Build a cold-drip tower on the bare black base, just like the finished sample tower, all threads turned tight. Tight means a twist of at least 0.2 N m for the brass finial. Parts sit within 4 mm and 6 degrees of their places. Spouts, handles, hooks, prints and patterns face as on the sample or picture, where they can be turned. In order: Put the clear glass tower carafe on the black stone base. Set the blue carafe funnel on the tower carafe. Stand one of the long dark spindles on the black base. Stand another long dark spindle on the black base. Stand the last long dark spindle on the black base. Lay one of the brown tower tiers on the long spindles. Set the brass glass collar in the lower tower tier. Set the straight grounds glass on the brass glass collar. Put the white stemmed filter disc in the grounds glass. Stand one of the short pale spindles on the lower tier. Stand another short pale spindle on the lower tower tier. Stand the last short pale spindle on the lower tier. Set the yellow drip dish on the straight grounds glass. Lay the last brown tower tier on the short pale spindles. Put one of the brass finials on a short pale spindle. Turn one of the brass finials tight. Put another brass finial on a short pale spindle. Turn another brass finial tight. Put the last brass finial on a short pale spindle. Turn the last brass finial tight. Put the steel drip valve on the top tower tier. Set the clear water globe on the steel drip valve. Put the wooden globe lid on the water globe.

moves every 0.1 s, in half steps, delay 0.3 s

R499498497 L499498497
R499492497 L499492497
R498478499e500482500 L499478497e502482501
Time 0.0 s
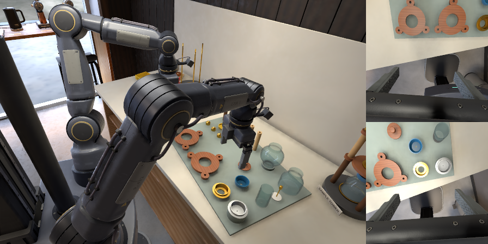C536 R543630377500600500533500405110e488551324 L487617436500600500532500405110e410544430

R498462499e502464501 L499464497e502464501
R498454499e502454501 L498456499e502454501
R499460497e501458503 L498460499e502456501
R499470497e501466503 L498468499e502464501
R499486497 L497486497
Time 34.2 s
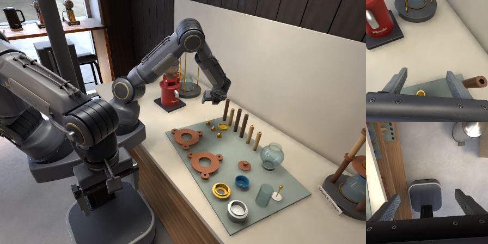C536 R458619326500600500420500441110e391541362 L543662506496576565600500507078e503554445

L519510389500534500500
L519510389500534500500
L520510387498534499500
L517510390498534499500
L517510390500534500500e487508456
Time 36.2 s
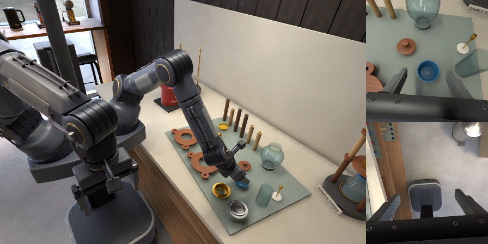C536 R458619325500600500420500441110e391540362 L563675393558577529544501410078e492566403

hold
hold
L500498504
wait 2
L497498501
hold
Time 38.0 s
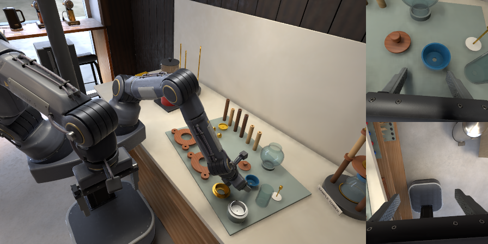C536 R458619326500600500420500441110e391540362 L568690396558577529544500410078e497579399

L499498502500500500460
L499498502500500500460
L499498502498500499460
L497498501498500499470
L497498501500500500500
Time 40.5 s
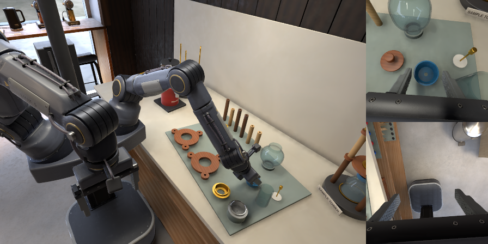C536 R458619326500600500420500441110e391540362 L578680396557577528544500410075e501575406

hold
hold
L497498501
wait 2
L504522505
L511544509
L514548511
L510536506
L504518505
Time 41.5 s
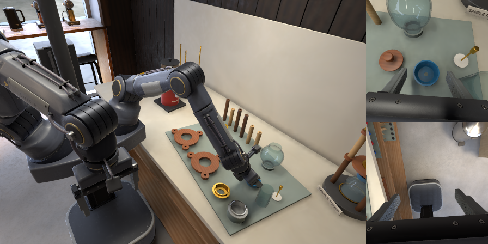C536 R458619326500600500420500441110e391540362 L579685397557577528544500410078e503579405

hold
hold
L498498499501500498460
L498498499501500498460
L497498501500500500460
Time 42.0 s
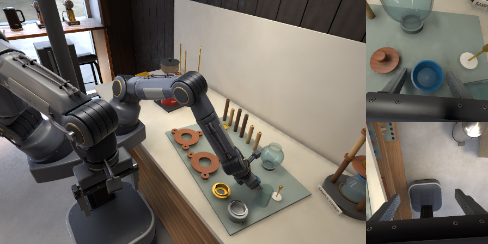C536 R458619326500600500420500441110e391540362 L581690397557577528544500410078e505583404

L497496501500500500460
L497496501500500500490
L497498501500500500490
L497492501498500499490
L497468501
L497446501
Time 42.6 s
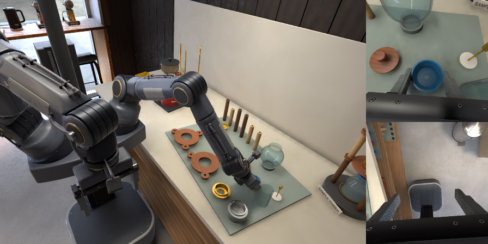C536 R458619326500600500420500441110e391540362 L581690397558577528544500410059e504583404

L499456502
hold
hold
L497498501
hold
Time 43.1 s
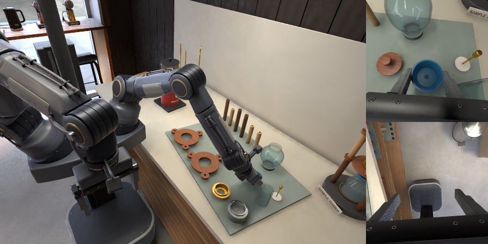C536 R458619326500600500420500441110e391540362 L581683397558577528544500410059e503578406

hold
hold
L472472529500486500500e491472514
L449446562500472500500
L443442590500464500500
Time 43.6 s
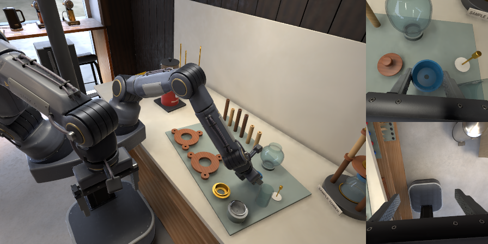C536 R458619326500600500420500441110e391540362 L581683397558577528544500410059e503577406

L451458604502464501500
L457470613502464501500
L461472617500464500500
L464476617500466500500
L464480612500466500500e505474541
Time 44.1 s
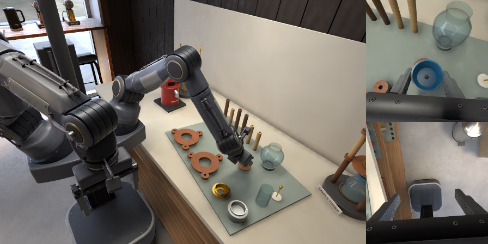C536 R458619326500600500420500441110e391541362 L569672420547577543567500426059e498564413

L466482613502466501500e508478543
L468482614503466499500e508482543
L468482614501466498500
L467482616500466500500
L469484613500466500500
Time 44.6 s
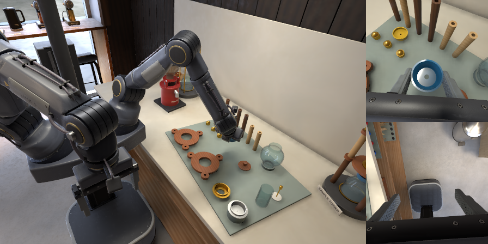C536 R458619326500600500420500441110e391540362 L561667450532577556587500451059e499557425

L469486613500466500500
L469486613500466500500
L469486613500466500500
L470486614500466500500
L470486614500466500500
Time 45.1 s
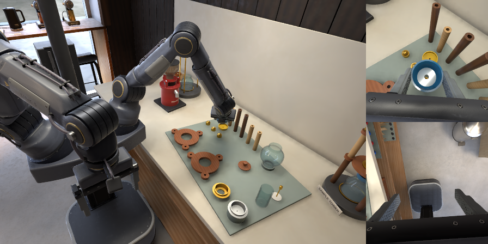C536 R458619326500600500420500441110e391540362 L553663481513577563598500480059e501554437

L470486611500466500500
L470486611503466499500e515510555
L466488613503466499500
L466488613500466500500
L468488610498468499500
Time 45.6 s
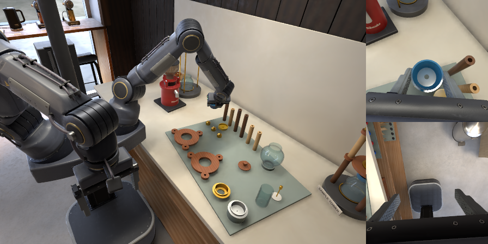C536 R458619326500600500420500441110e391540362 L545660510493577564599500511059e505555450

L467490607500468500500
L465490611500466500500
L464490610500466500500
L464490605501468498500
L461490610503466499500
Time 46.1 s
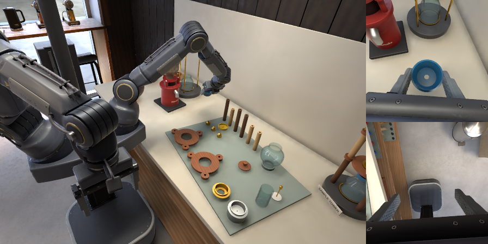C536 R458619326500600500420500441110e391541362 L537658540473577558591500542059e510561466

L462492609500466500500
L461494606500468500500
L458492608501476498500
L458494608501486498500
L456496607
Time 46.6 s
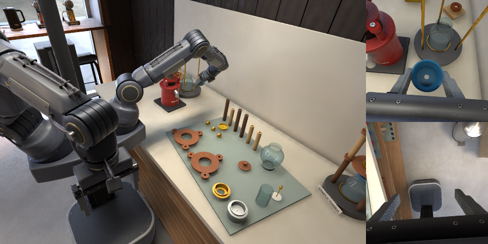C536 R458619326500600500420500441110e391541362 L528656568456577547574501567059e513575484

L451500604
L443502601
L443504590
L460502555
L485500519
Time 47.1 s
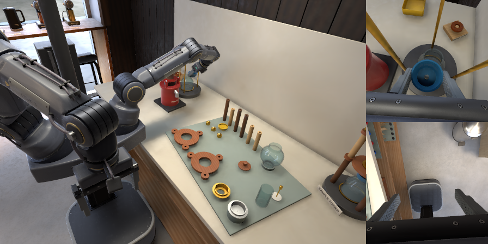C536 R458619326500600500420500441110e392541362 L516656596454577544569500572059e507588504

hold
hold
hold
hold
L498506499
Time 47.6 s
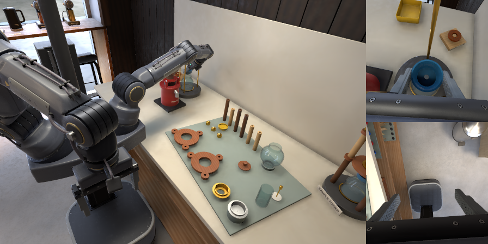C536 R458619326500600500420500441110e392541362 L511657603454577545570500572059e504591510

L498516499
L498522499
L497518501
L497510501
L496504500
hold
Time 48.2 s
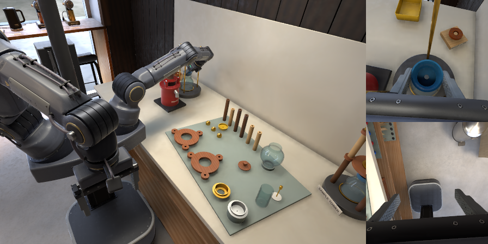C536 R458619326500600500420500441110e392541362 L511661603454577545570500572059e504593510

L497500498
L498502499
L497504501
hold
hold
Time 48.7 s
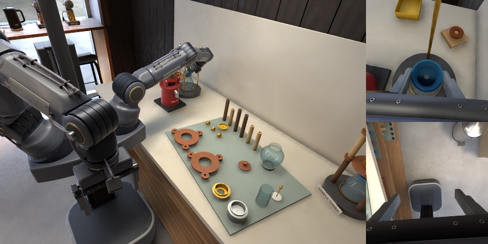C536 R458619326500600500420500441110e392541362 L511662603454577545570500572059e504594510

hold
L498502499
L497506501500500500513
L497506501
hold
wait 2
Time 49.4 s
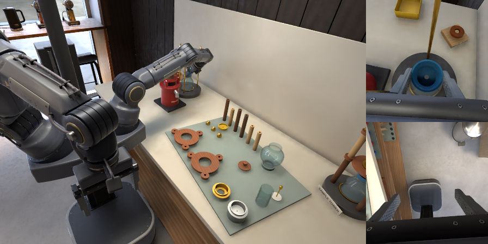C536 R458619326500600500420500441110e392541362 L511664603454577545570500572059e504595510

hold
L499494497
L505468492
L510438488
L509410489
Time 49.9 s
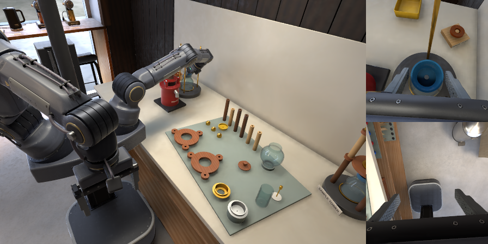C536 R458619326500600500420500441110e392541362 L511664603454577545570500572072e504595510

L504396493
L499388497
L495390497
L495386497
L493390496
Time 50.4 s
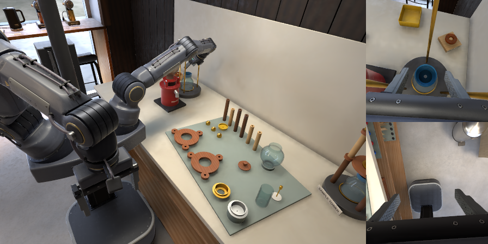C536 R458619326500600500420500441110e392541362 L513642601454577545570500571072e503584507

L493390493
L490394486
L481408467
L472432451e486424448
L478460460
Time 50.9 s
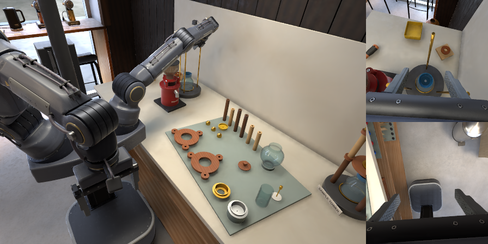C536 R458619326500600500420500441110e392541362 L512612599454577545570500571072e498575506

L489486484
hold
hold
hold
hold
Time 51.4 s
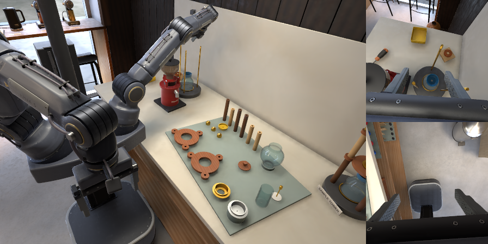C536 R458619326500600500420500441110e392541362 L509603592454577545570500572072e496564498

B499500500
B497500500
B496500500
B495500500
B494501500
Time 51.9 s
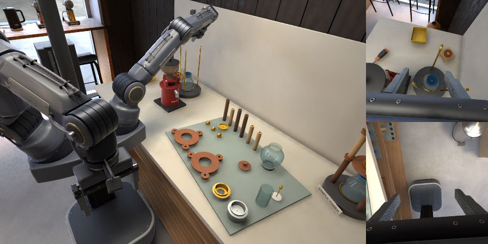C536 R458619326500600500420500441110e391541362 L509603592454577545570500572072e496564499

B493501500
B493501500
B492500500
B491500500
B491500500
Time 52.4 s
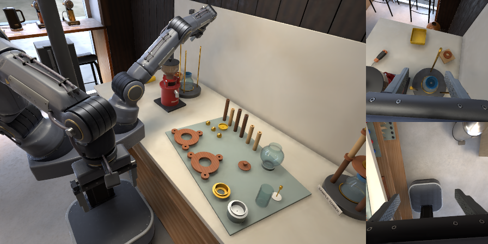C536 R456619329500600500420500441110e390541365 L507603596454577545570500572072e494564502

B490501500
B490501500
B489501500
B489501500
B489501500
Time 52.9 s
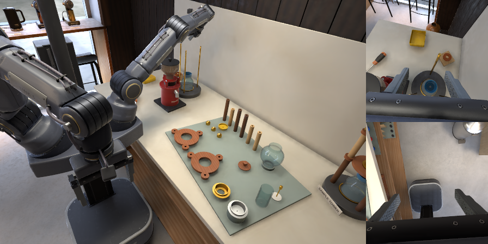C536 R454619333500600500420500441110e387541369 L504603600454577545570500572072e491564506

B489501500
B489501500
B489500500
B490500500
B490501500
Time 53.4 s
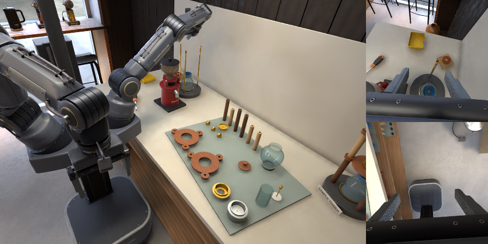C536 R451619338500600500420500441110e384541374 L501603605454577545570500572072e488564511

B491501500
B491501500
B492500500
B492500500
B494500500
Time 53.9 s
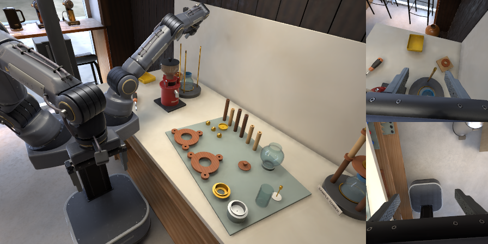C536 R448619342500600500420500441110e381541378 L498603609454577545570500572072e486564515

B495501500
B495501500
B496500500
B497500500
hold
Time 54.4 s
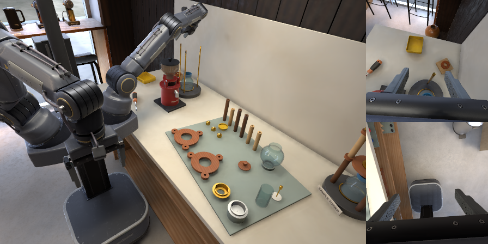C536 R446619345500600500420500441110e379541381 L497603612454577545570500572072e484564518

hold
hold
hold
hold
hold
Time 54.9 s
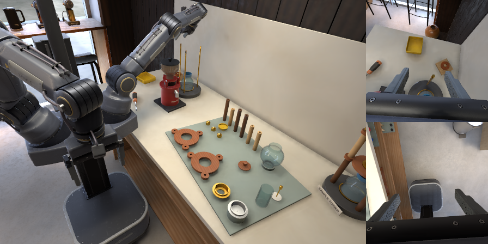C536 R446619346500600500420500441110e379541382 L496603612454577545570500572072e483564519

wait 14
L528498468500514500500
L558498435502528501500
L572502413502536501500
L567512412502536501500
L562522414500536500500
L556528415500536500467
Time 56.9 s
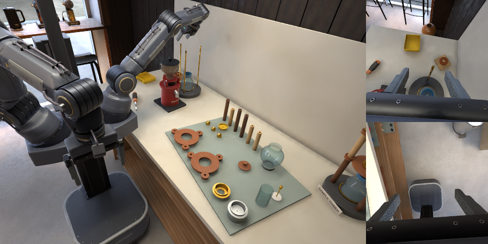C536 R445619346500600500420500441110e379541382 L504603604460576551578500562072e483555507

L556534412502536501500
L553536413502536501500
L550538413500536500500
L548542412500534500500
L547544411500534500500
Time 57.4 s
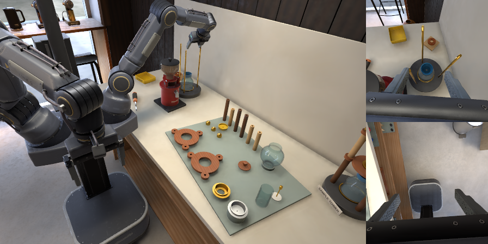C536 R446619346500600500420500441110e379541382 L520610581478575563594500533058e476544493

L548544410501536498500
L544544412501536498500
L543546414502534501500e500498493
L543548414502534501500
L543550414500536500500
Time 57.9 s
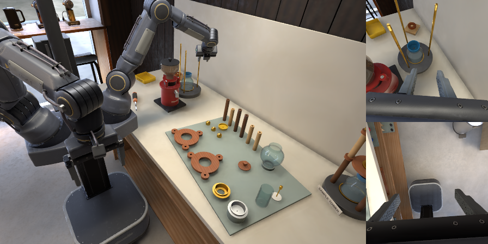C536 R446619346500600500420500441110e379541382 L534622557500574567600500501039e472540488

L542552411501536498500
L541552413501534498500
L542554415501534498500
L541558417500536500500
L538562418500536500500
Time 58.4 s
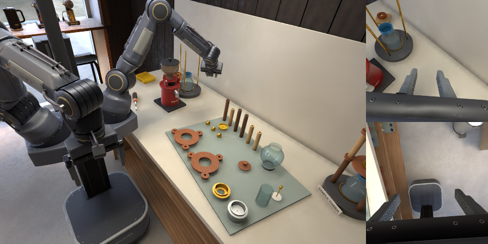C536 R446619346500600500420500441110e379541382 L546636533521573565595500469039e476542484

L537568419501536498500
L533576433501536498500
L527578446501534498500e547542466
L513550468498520499500
L500518488498508499500
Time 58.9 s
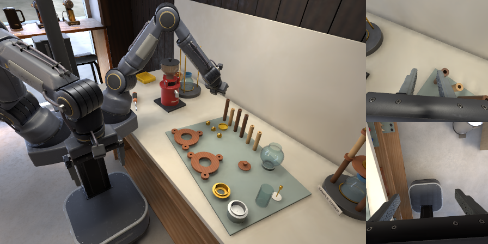C536 R446619346500600500420500441110e379541382 L557653511541572556580500440039e487550475

L497498501
hold
L502502504
L521526523
L538552541
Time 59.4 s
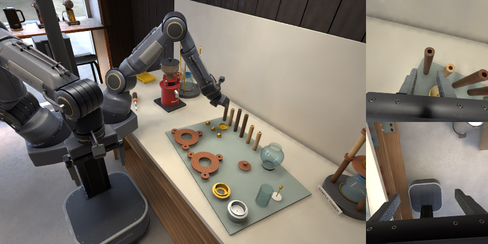C536 R445619346500600500420500441110e379541382 L560662506548572550572500430039e490553473

L539554544
L526538530
L509516515
L501502506
hold
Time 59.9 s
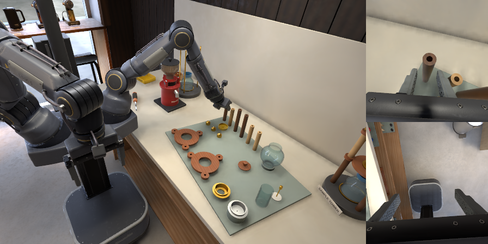C536 R446619346500600500420500441110e379541382 L568672513548572550572500431039e499564473

L497498501500500500462
hold
hold
hold
hold
hold
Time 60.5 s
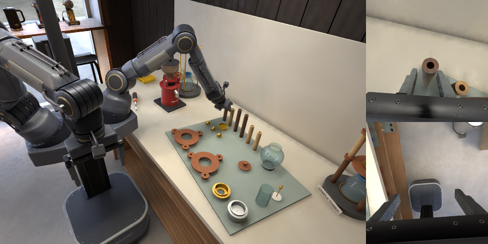C536 R446619346500600500420500441110e379541382 L568673514548572550572500431039e500565473

hold
hold
L497496501
L498484499
L498472499
L497464501
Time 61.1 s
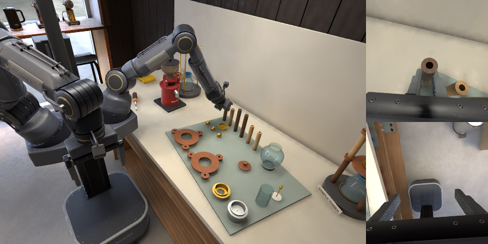C536 R446619346500600500420500441110e379541382 L568673514548572550572500431019e500565473

L496464502
L497464501
L498468499
L498478499
L497490501
